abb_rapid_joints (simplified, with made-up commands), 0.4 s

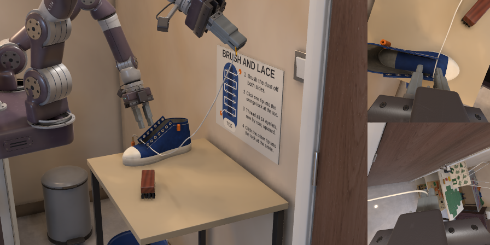R joints 66 9 16 69 1 31 -66, 302 -715 564, 34 -74 -58, -15 -65 74, 2. L joints -15 51 -6 115 69 22 -138, 457 1 132, 9 -39 -92, -100 -4 -8, 26. Torso joints 789. Base. Camera -353 -1557 782, 50 80 -35, 85 -53 -1
T_ROB_R: MoveAbsJ [65.5,8.6,16.3,69.2,0.8,31.1,-66.4], v10, fine, tool0;
T_ROB_R: g_MoveTo 2.1;
T_ROB_L: MoveAbsJ [-14.9,51.3,-6.2,114.6,68.6,22.1,-138.5], v10, fine, tool0;
T_ROB_L: g_MoveTo 26.1;
Set_torso [789.2];
Set_base [0.0,0.0,0.0];

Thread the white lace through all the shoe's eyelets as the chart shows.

T_ROB_R: MoveAbsJ [63.9,6.8,17.1,71.6,-1.5,32.1,-60.5], v50, fine, tool0;
T_ROB_R: g_MoveTo 0.0;
T_ROB_L: MoveAbsJ [-15.0,52.1,-5.7,113.9,70.3,21.9,-140.1], v20, fine, tool0;
Set_base [0.1,0.2,0.0];
